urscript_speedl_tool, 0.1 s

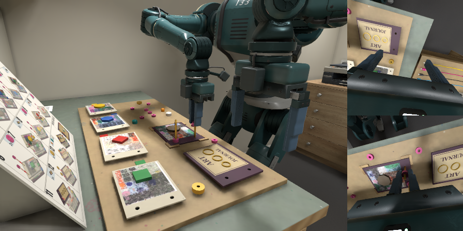R 64 224 606, -1 100 0, 45 1 -89, 17. L 155 151 357, 0 100 0, 45 0 -89, 110. Base. Camera 1097, 0 32 95, 100 1 0

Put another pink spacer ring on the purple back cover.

speedl(in_tool([0.001, 0.001, 0.115, 0.00, 0.00, 0.00]), a=5) # right
rq_move(229) # right
speedl(in_tool([0.000, 0.000, 0.000, 0.00, 0.00, 0.00]), a=5) # left
rq_move(0) # left
set_base([0.000, 0.000, 0.00])
